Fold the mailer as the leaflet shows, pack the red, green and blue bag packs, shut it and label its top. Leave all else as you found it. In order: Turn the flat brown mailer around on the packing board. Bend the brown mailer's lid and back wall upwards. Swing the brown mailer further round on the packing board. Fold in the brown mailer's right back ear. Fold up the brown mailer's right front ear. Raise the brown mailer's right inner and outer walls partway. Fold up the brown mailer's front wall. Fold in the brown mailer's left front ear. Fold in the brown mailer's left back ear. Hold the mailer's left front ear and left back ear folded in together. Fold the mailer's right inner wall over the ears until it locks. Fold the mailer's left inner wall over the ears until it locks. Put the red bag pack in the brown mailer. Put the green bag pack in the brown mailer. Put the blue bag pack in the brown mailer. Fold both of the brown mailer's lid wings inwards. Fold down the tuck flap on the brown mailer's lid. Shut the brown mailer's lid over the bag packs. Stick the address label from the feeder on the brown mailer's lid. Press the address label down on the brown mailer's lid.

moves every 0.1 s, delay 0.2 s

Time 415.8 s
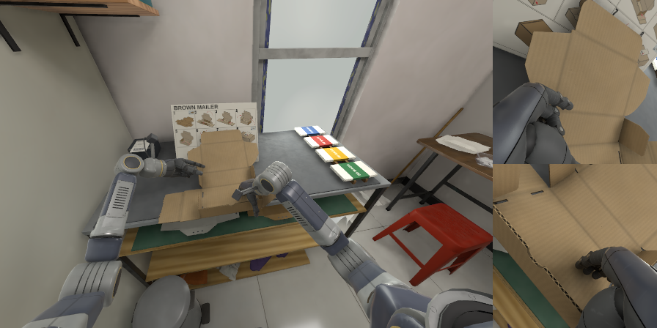C538 R503625350501600495451504587096t516492623i521606624m504606625r488607622l472603603e571615295 L455604377594533501515459410063t515506625i515400625m506456574r490460566l479461560e414610282

L500501501
hold
hold
Rt499501500
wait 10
Rm501507500
hold
hold
hold
Rm500507500
hold
hold
hold
hold
hold
hold
hold
Rt500500501
hold
Rm500508500
L499507500500499500500
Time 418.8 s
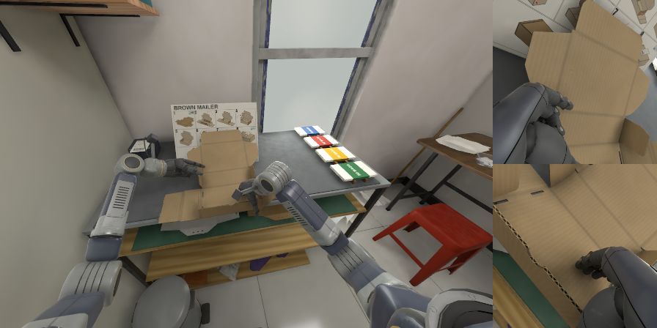C538 R503625350501600495451504587096t515491623i521606624m504606625r488607622l472603603e571615295 L455604377594533501515459410063t515506625i515400625m506456574r490460566l479461560e414610282

L497513497500498500500
Rt500501500 L498514489502498499500
L501511481505498498500e503522475
Rt500501500 L504504474509497496500e507528467
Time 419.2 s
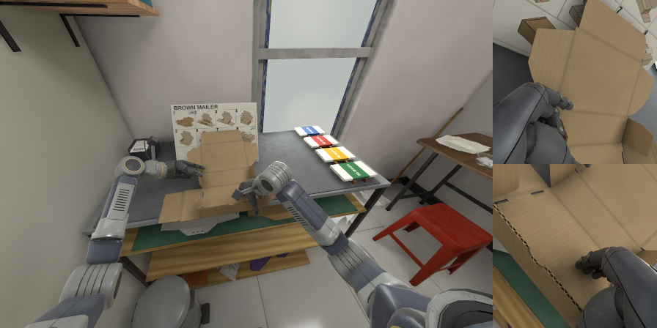C538 R503625350500600495450504587096t516491623i521606624m504606625r488607622l472603603e570615295 L455608376594533503517459410063t515506625i515400625m506456574r490460566l479461560e414614278

L507499469512497494500e514530462
Rt500501500 L508502468513498495500
Rm501507499 L507507471515499496500i497502500
L505511479517500499500i496503500
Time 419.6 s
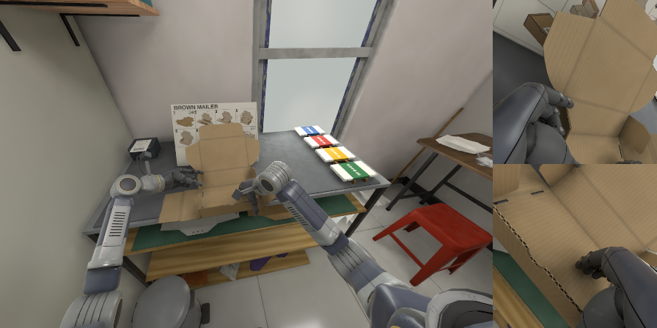C538 R503625351500600495451504587096t516492623i521606624m504606625r488607622l472603603e571615295 L457608365596526512519473406064t515506625i517398625m506456574r490460566l479461560e420626263

L503513487517500501500
L501512494515500502500i497502500
L500511498512500502500
Lt495501499
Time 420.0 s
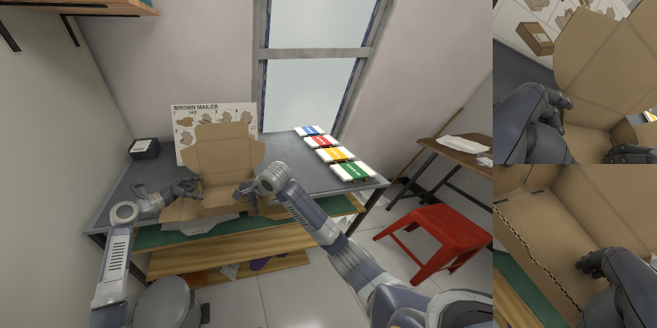C538 R503625351501600495451504587096t516492623i521606624m504607625r488607622l472603603e570615295 L458611357596521519520497402063t517506625i515400625m506456574r490460566l479461560e429633251

Rm500506500 L501508501502501501500t490501499
L501507501t488503499
Lt486504499
Lt485504498
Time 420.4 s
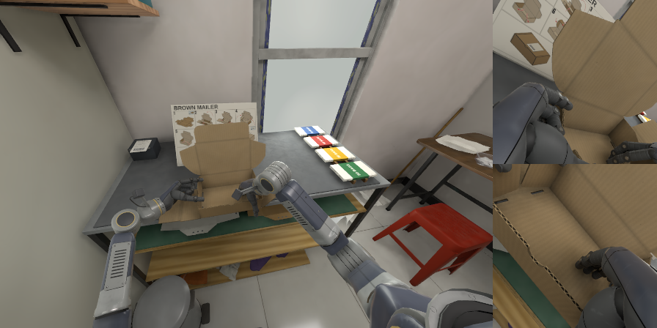C538 R503625351501600495451505587096t516492623i521606624m504607625r488607622l472603603e570615295 L458612357596521520519506402061t525504625i515400625m506456574r490460566l479461560e429633251

Rm500506501 Lt483503498
Lt482503498
Rt499501500 Lt480503498
Lt478503497
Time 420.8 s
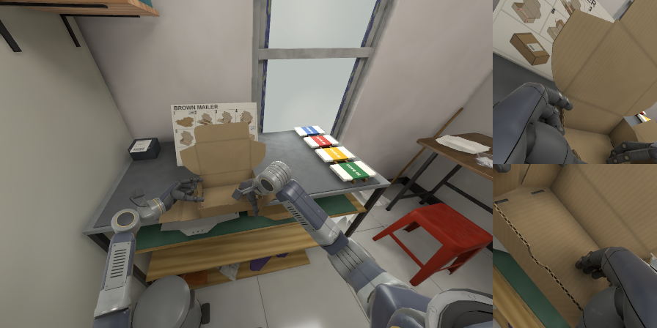C538 R503625351501600495451504587096t516492623i521606624m504607625r488607622l472603603e570615295 L458612357596521520519506402062t524505625i514400625m506456574r490460566l479461560e429633251

Rt499498501m500506500 Lt476502497
Rt500496500 Lt476503497i500501501
Rt500496500 Lt476503496
Rt500497499 Lt477503496
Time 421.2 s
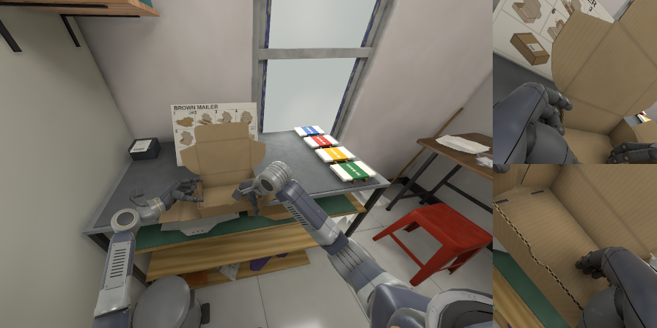C538 R503625351500600495450504587096t515491624i521606624m504607626r488607622l472603603e570615295 L458612357596521520520505402062t520506625i514400625m506456574r490460566l479461560e429633251

Lt477503495
Lt477504495
hold
Lt478505495
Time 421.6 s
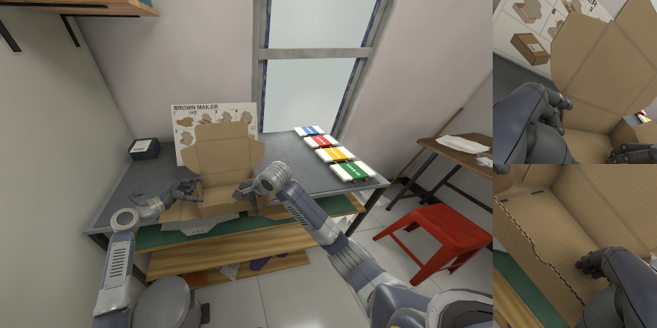C538 R503625351500600495450504587096t515488623i521606624m504607626r488607622l472603603e570615295 L457612357596521520520505402061t516504625i515400625m506456574r490460566l479461560e429633251

Lt478505495
Lt478505495
hold
Li500501500
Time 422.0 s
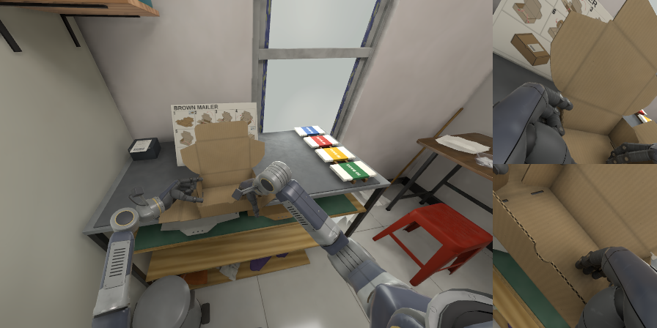C538 R503625351500600495450504587096t515488623i521606624m504607626r488607622l472603603e570615295 L457611357596521520520505402063t515506624i515400625m506456574r490460566l479461560e429633251

Rm500505499
Lt479503495
hold
hold
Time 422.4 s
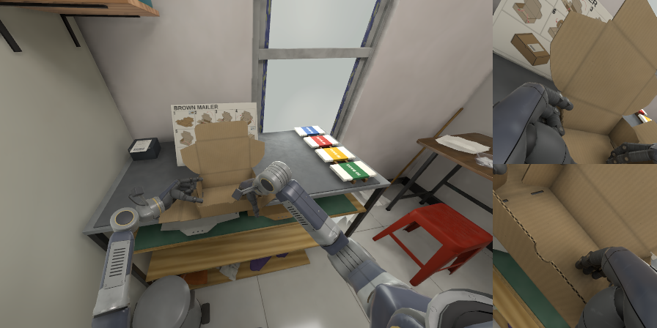C538 R503625351501600495450504587096t515488623i521606624m504607625r488607622l472603603e570615295 L457611357596521520520504402064t515507624i515400625m506456574r490460566l479461560e429633251

hold
Rm500505501
Lt482502496
hold
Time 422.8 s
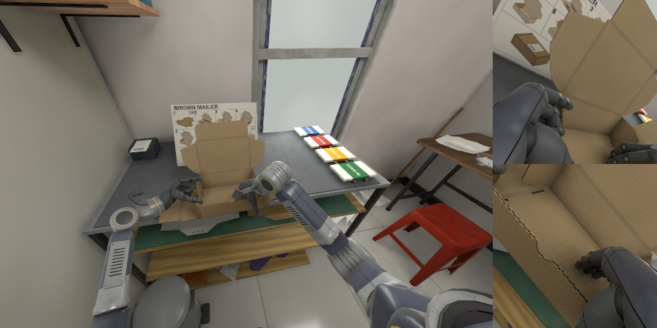C538 R503625351501600495450505587096t515488623i521606624m504607624r488607622l472603603e570615295 L457611357596521520519504402064t513507624i515400625m506456574r490460566l479461560e429633251

Lt483502496
Rm500505501
Lt484502496
Lt484502497
Lt485502497
hold
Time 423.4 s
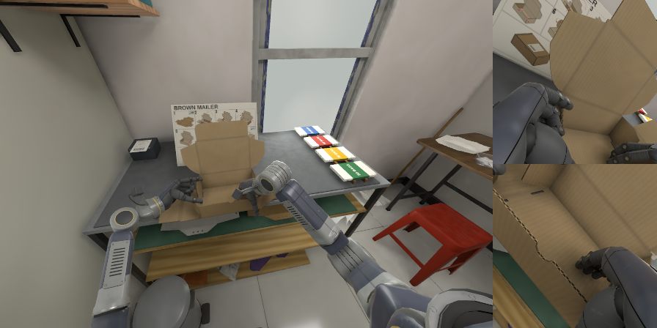C538 R503625351501600495450504587096t515488623i521606624m504607625r488607622l472603603e570615295 L457612357596521520519505402064t513507624i515400625m506456574r490460566l479461560e429633251

hold
L503509500501500500500t484501497
L502506501t496500499i497501500
Lt501499501
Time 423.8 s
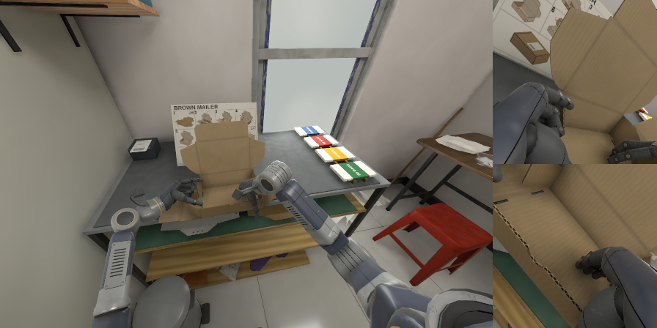C538 R503625351500600495450504587096t515487622i521606624m504607625r488607622l472603603e570615295 L458613357596522520519506402065t499508621i518400626m506456574r490460566l479461560e429633251

Rm500504500 Lt503499501i495501500
Rt500502500 Lt506499502
Lt506498501
Lt511499502i497500500
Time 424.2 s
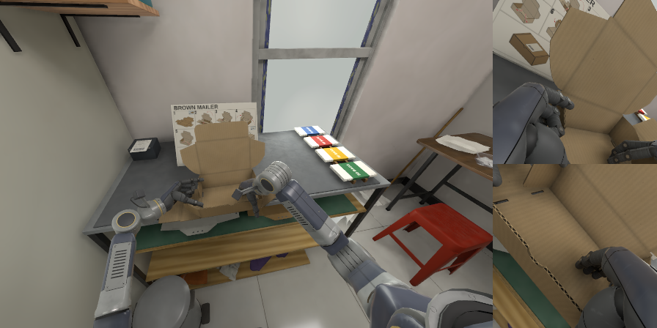C538 R503625351501600495450504587096t515487622i521606624m504607625r488607622l472603603e570615295 L458613357596521521519507402064t503507623i516400626m506456574r490460566l479461560e430633250

Rt500502501 Lt509497502i498501500m500500499r500500498l500500499
Li499501500m500500497r500500497l500500498
Rt500503501m500503501
Lm500500498l500499498
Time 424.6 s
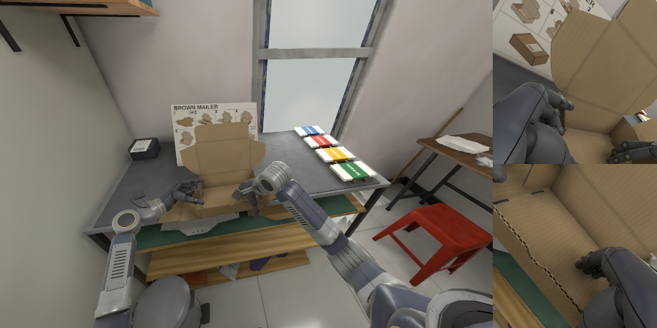C538 R503625351501600495450504587096t515488623i521606624m504607625r488607622l472603603e570615295 L458613357596521521520507402060t514505625i517403626m506456573r490460565l479461559e430633250

Lt501500500m500500499r500499499
Rt500502500
hold
Lm500500499
Rt499501500
Rm501503500
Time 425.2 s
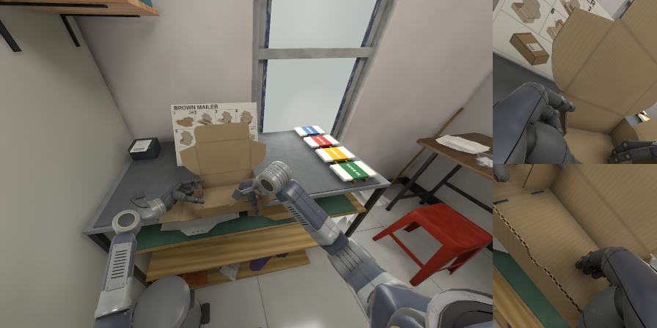C538 R503625351501600495450504587096t516492623i521606624m504607625r488607622l472603603e570615295 L458613357596521521520507402058t515504625i517404627m506456570r490459563l478460557e430633250

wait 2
Rt500501501
R501511498
R502503495m500503501
R503491493496499500500t500502500e503494506
R503475495502496502500m501500501e507492507
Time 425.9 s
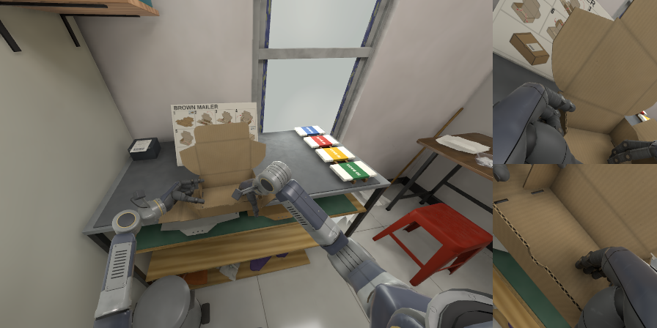C538 R503625350501600494451506587096t516491624i521606624m504609625r488607622l472603603e570615295 L458613357596521521520507402058t515504625i517404627m506456570r490459563l478460557e430633250

R505462497509493504500t499499499m500497500e509491505
R507459499512491506500
R511461502512491508500t499500500
R519468505511491509500t500498501m500499500
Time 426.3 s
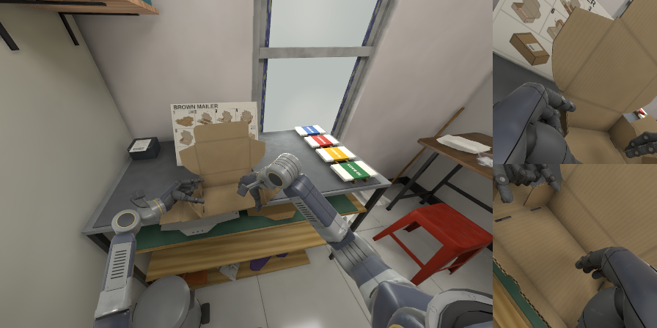C538 R505610349495600505443493582096t515492623i521606624m504607625r488607622l472603603e574612296 L458613356596521521519507402059t515504625i518404627m506456570r490459563l478460557e430633249

R527474507511490509500t500498501
R532478507510490510500t500497500
R534480508510490510500
R535481509510490510500
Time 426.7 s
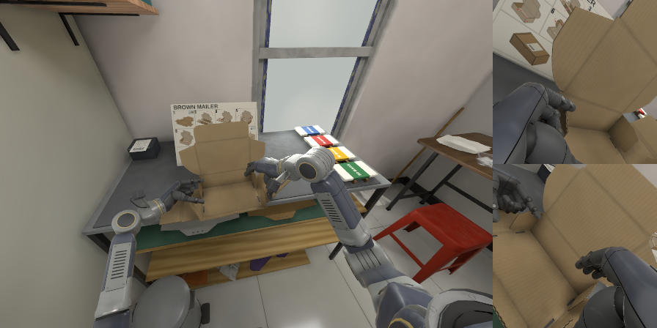C538 R515598352480596520434472570096t515489623i521606624m504607625r488607622l472603603e581614290 L458613356596521521519507402059t515504625i518404627m506456570r490459563l478460557e430633249

R534482509509490510500
R528485507507492508500
R520489504506495506500
R510494502503497503500
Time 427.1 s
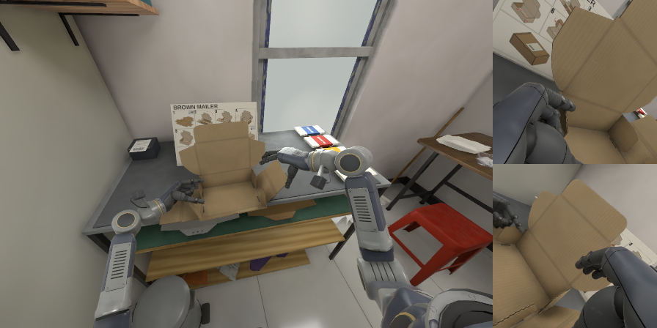C538 R528590356463588529431453555096t515488623i521606624m504607625r488607622l472603603e585616284 L458613356596521521520507402059t515504625i518404627m506456570r490459563l478460557e430633249

R503498500
hold
hold
hold
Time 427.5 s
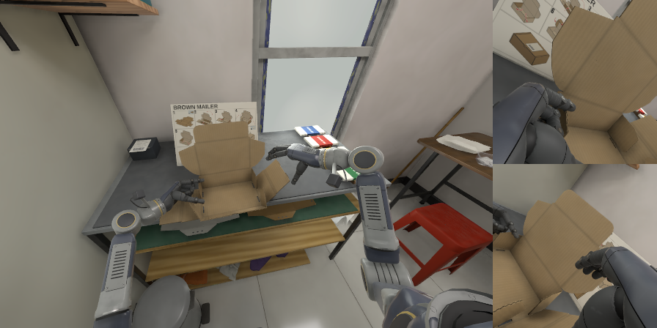C538 R531588357460587530431450552096t515488623i521606624m504607625r488607622l472603603e586616284 L458613356596521521519507402059t515504625i518404627m506456570r490459563l478460557e430633249

hold
R499501499
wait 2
R499500499
hold
R500500499
Ri501500500r500499500
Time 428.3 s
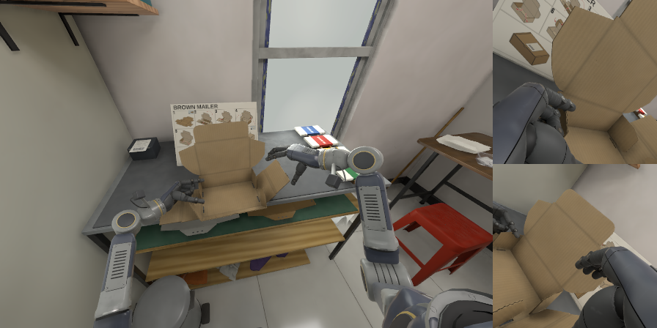C538 R531588357460587530431450552096t515488623i521606624m504607625r488607622l472603603e585616284 L458613356596521521519507402059t515504625i518404627m506456570r490459563l478460557e430633249

Rr500479501l500493503
Ri502500500m501500500r501447486l503466505
Ri502500500m502500500r502438456l507440485
Rr502460447l506447460
Rr501488464l504473455
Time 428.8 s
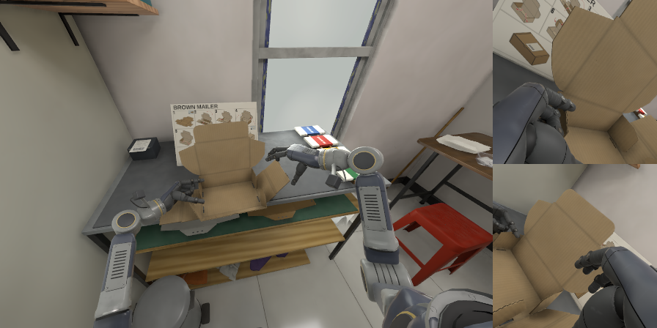C538 R531588356460587530431450552096t515488623i523605624m505607625r489553606l475565607e585616284 L458613356596521521519507402059t515504625i518404627m506456570r490459563l478460557e430633249

Rr501499488l501496474
Rr500500498l500500491
R501500500t500503501i500493502m500495500r500500496l500501495
R507502504501498501500t500511501i500483501m500488500
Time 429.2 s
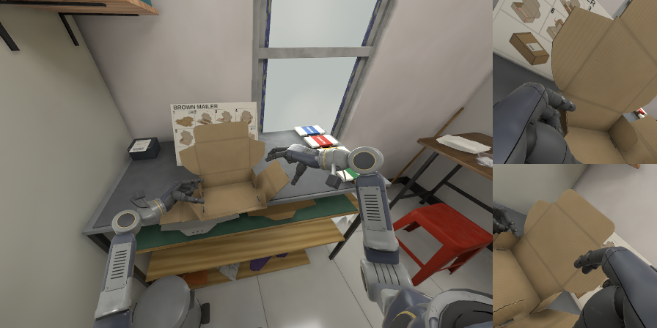C538 R531588356460587530431450552096t515488623i524605624m506607625r490540570l479538563e585616284 L458613356596521521519507402059t515504625i518404627m506456570r490459563l478460557e430633249

R515504510502496503500t500511501m500488500
R525507517503494505500t500512500i500489500m500488500e505498498
R532509521504493507500t500511500i500488500m500488500e507496500
R535510523505492507500t500512500i500487500m500488500
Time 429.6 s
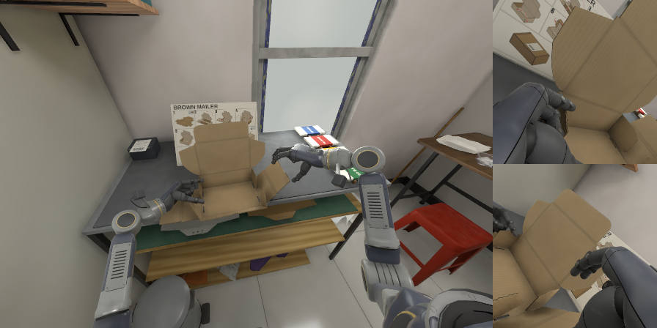C538 R537590361455584530430446547076t515500624i523588625m506593625r490540566l478539560e587616283 L458613356596521521519507402059t515504625i518404627m506456570r490459563l478460557e430633249

R532514522504491506500t500513500i500489500m500488500
R521521516503490505500t500511500i500488500m500488500
R509529510502490503500t500510500i500495500m500488500
R499532505501491501500t500509500i500495500m500490500
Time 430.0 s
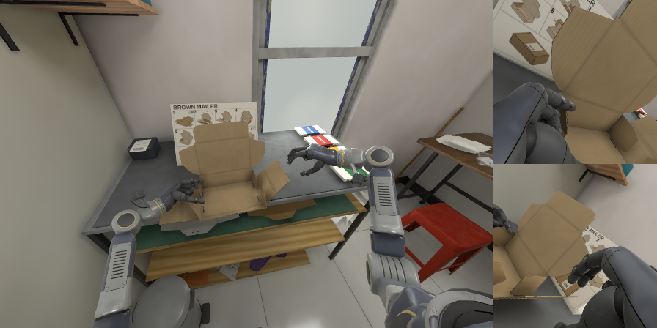C538 R550597370443577527430437534045t515515625i523573626m506578626r490540566l478539560e588613286 L458613356596521521520507402059t515504625i518404627m506456570r490459563l478460557e430633249

R492530500500491500500t500508500i500497500
R482518497500488500500t500504500
R474505497500484499500t500501500
R470492497500483499500t501505499i500497499m500497499r500500499l501500499
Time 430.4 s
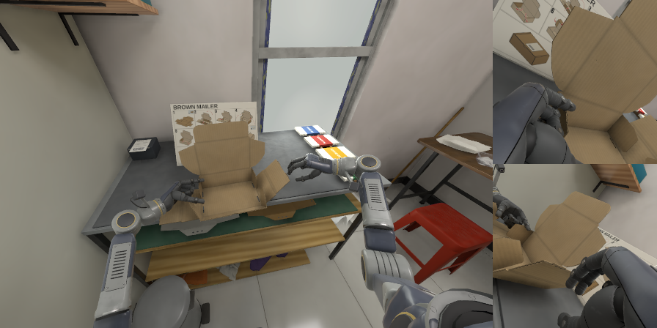C538 R546608370438576518427435522028t515525625i523568626m506568626r490540566l478539560e585613289 L458613356596521521520507402059t515504625i518404627m506456570r490459563l478460557e430633249

R470485497500483500500t500502500i501500500m500499500l501500500
R471483497500482500500t500501500i500501500
R471485497500482500500
R471489496500483500500m500501500
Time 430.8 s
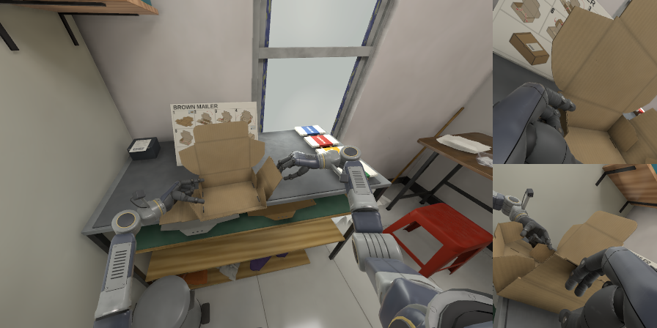C538 R534604369436576501424436502025t515527624i524567625m506566625r490540566l479539560e581604299 L458613356596521521520507402059t515504625i518404627m506456570r490459563l478460557e430633249

R472494496500485500500e485478520
R478497497500489500500
R486499498500493500500m501501500
R493499498
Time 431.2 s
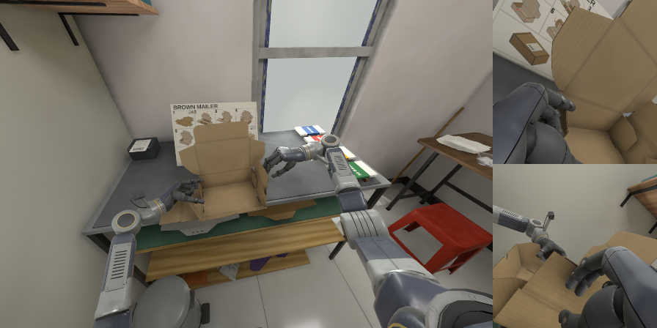C538 R523601367437576487425435485026t515526624i523568625m506567625r490540566l479539560e575596308 L458613356596521521519507402059t515504625i518404627m506456570r490459563l478460557e430633249

R498499498501499500500m501502500
hold
hold
R506500501500503500500t500495500i500504500m500506500 L500501500495500499500t500497501i498501500
